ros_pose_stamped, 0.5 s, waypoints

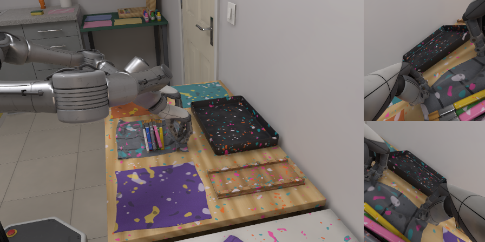R 694 -99 839, 2 2 -100, 100 0 2, 0, tips 18 48 134, 26 57 136, 6 50 132, -11 57 131. L 703 83 826, 1 -2 -100, -100 0 -1, 0, tips 18 -49 132, 26 -62 135, 7 -58 134, -11 -56 131. Base. Camera 524 -1008 1427, 17 85 -49, 97 -22 -4
right_pose: {position: {x: 0.6944, y: -0.0990, z: 0.8394}, orientation: {x: -0.706, y: -0.708, z: -0.014, w: 0.002}}
right_gripper: {position: 0.0000}
right_thumb: {thumb_x: 0.0181, thumb_y: 0.0475, thumb_z: 0.1338}
right_index: {index_x: 0.0258, index_y: 0.0565, index_z: 0.1364}
right_middle: {middle_x: 0.0061, middle_y: 0.0496, middle_z: 0.1322}
right_ring: {ring_x: -0.0112, ring_y: 0.0573, ring_z: 0.1314}
left_pose: {position: {x: 0.7032, y: 0.0827, z: 0.8256}, orientation: {x: 0.706, y: -0.708, z: 0.011, w: 0.001}}
left_gripper: {position: 0.0000}
left_thumb: {thumb_x: 0.0185, thumb_y: -0.0491, thumb_z: 0.1321}
left_index: {index_x: 0.0256, index_y: -0.0616, index_z: 0.1351}
left_middle: {middle_x: 0.0065, middle_y: -0.0585, middle_z: 0.1341}
left_ring: {ring_x: -0.0111, ring_y: -0.0555, ring_z: 0.1313}
base: {forward: 0.0000, left: 0.0000, turn_left: 0.000}

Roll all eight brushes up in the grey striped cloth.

right_pose: {position: {x: 0.6895, y: -0.0996, z: 0.8408}, orientation: {x: -0.706, y: -0.708, z: -0.013, w: 0.002}}
right_gripper: {position: 0.0035}
right_thumb: {thumb_x: 0.0167, thumb_y: 0.0399, thumb_z: 0.1346}
right_index: {index_x: 0.0255, index_y: 0.0607, index_z: 0.1365}
right_middle: {middle_x: 0.0062, middle_y: 0.0612, middle_z: 0.1353}
right_ring: {ring_x: -0.0116, ring_y: 0.0619, ring_z: 0.1314}
left_pose: {position: {x: 0.7033, y: 0.0829, z: 0.8255}, orientation: {x: 0.706, y: -0.708, z: 0.011, w: 0.001}}
left_thumb: {thumb_x: 0.0205, thumb_y: -0.0710, thumb_z: 0.1211}
left_index: {index_x: 0.0221, index_y: -0.0466, index_z: 0.1286}
left_middle: {middle_x: 0.0060, middle_y: -0.0527, middle_z: 0.1319}
left_ring: {ring_x: -0.0111, ring_y: -0.0559, ring_z: 0.1313}
base: {forward: -0.0001, left: 0.0000, turn_left: 0.000}
